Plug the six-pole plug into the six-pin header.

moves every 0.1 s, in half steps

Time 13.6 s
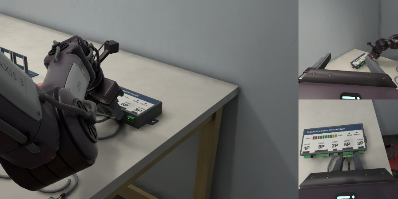C527 R485611448534583544579500439030e475556333 L406546458593507535531535412110e320471416

R496496495 L499498494
L499498494
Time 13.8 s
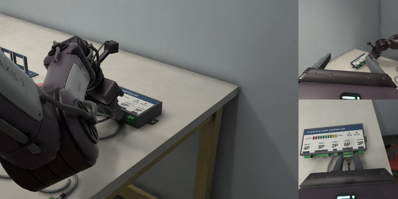C527 R485611448535583545579500439030e475556333 L406546458593507535531536412110e320471416

hold
hold
R499496497
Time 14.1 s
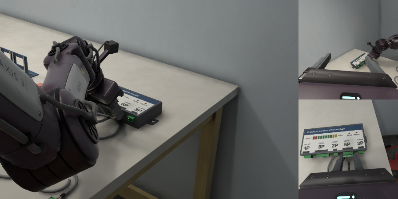C527 R485611448535582545579500439030e475556333 L405546458593507535531536412110e320471416

R500498500499500502516
L499498497
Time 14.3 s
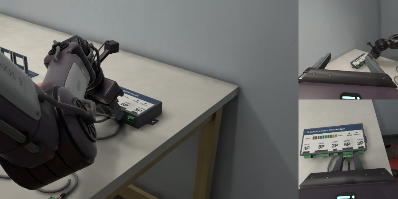C527 R485611448534583544579500439030e475555333 L405546458593507535531536412110e320471416

hold
hold
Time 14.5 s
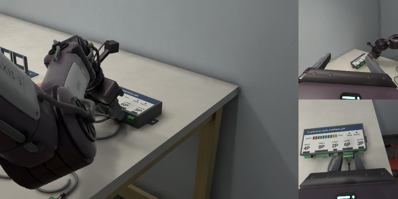C527 R485611448534583544579500439043e474555334 L405546458593507535531536412110e320471416

hold
hold
hold
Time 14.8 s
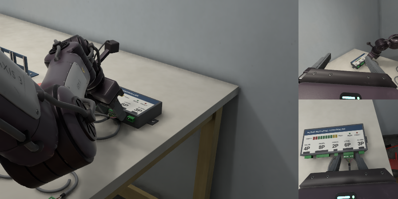C527 R485611448534583544579500439046e474555334 L405546458593507535531535412110e320471416

Re508492505
Re516486508
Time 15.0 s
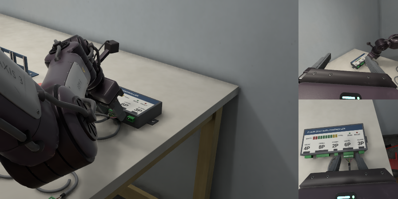C527 R485611448534583544579500439046e475555334 L405546458593507535531536412110e320471416

Re521484509
R500498496e520484510
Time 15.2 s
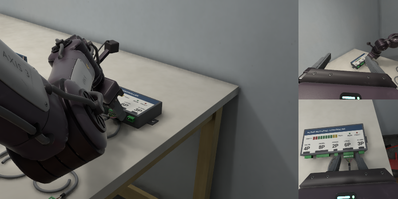C527 R485611448534583544579500439046e478553334 L405546458593507535531536412110e320471416

R498486492499500502500e511490505
R494470487495500504500
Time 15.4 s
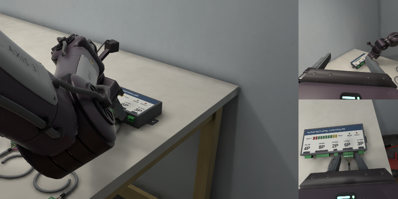C527 R485610448534583544579500439046e480552335 L405546458593507535531536412110e320471416

R482452476490500508500
R472438465486498510500
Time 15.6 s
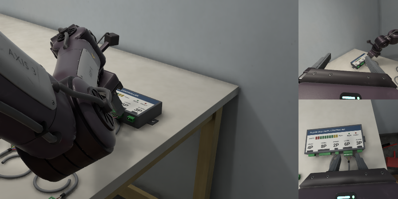C527 R484605446532586541579500439046e479553334 L405546458593507535531536412110e320471416

R467434455485498512500
R465438451485500512500
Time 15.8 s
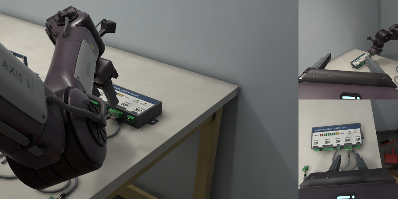C527 R480598441527589537580500440046e476555332 L405546458593507535531536412110e320471416

R473452461486500510500
R481468474490500505500
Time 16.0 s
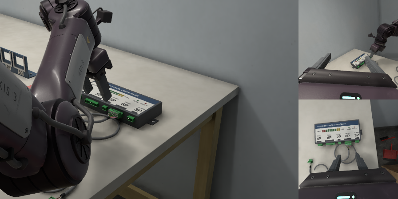C527 R477592437524592532580501440046e472557331 L405546458593507535531536412110e320471416

R491486485
R497496493
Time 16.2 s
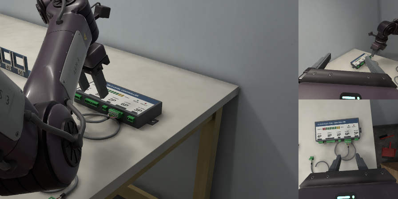C527 R476591435523592530580500439046e471558332 L405546458593507535531535412110e320471416

R499498497499500502500
hold
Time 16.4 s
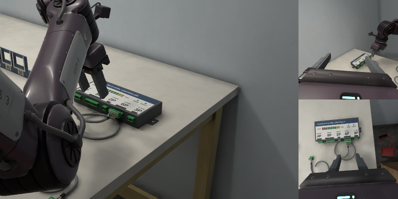C527 R476591435523593530580500439046e470558332 L405546458593507535531536412110e320471416

hold
hold
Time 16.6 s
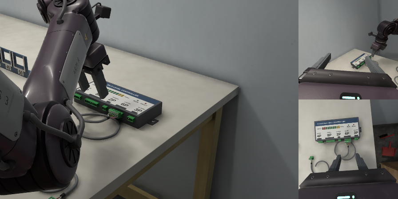C527 R476591435523593530580500439046e470558332 L405546458593507535531536412110e320471416

hold
hold
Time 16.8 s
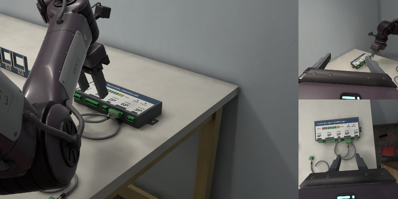C527 R476591435523593530580500439046e470558332 L405546458593507535531536412110e320471416

hold
hold
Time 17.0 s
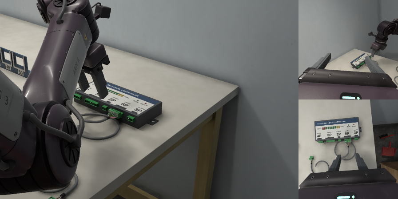C527 R476591435523593530580500439046e470558332 L405546458593507535531536412110e320471416

hold
hold
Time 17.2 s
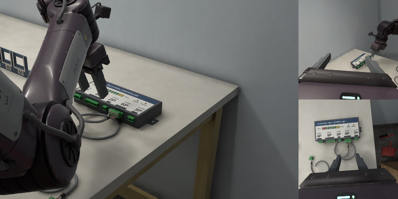C527 R476591435523593530580500439046e470558332 L405546458593507535531536412110e320471416

done
